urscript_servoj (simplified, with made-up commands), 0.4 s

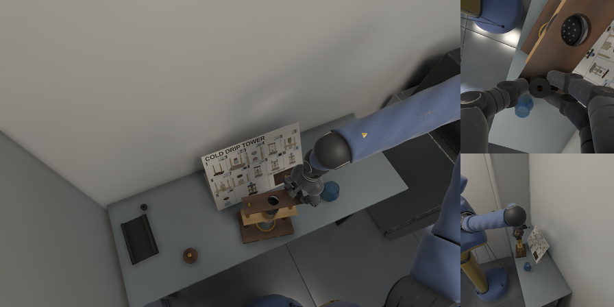R joints 133 55 -129 144 -70 12 166, 480 -299 359, 0 0 -100, 99 11 0, 23, tips 0 -23 176, 15 22 177, -15 22 178. Torso joints 878. Base. Camera 322 87 1342, 39 -25 -89, -56 -83 -1
servoj([2.3206, 0.9607, -2.2535, 2.5129, -1.2294, 0.2016, 2.9048])
rq_move(216)
set_thumb([0.000, -0.023, 0.176])
set_index([0.015, 0.022, 0.177])
set_middle([-0.015, 0.022, 0.178])
set_torso([0.878])
set_base([0.000, 0.000, 0.0000])

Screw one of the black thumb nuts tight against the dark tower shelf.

servoj([2.3243, 0.9654, -2.2604, 2.5103, -1.2267, 0.2020, 2.3191])
rq_move(203)
set_thumb([0.000, -0.027, 0.176])
set_index([0.015, 0.026, 0.177])
set_middle([-0.015, 0.026, 0.178])
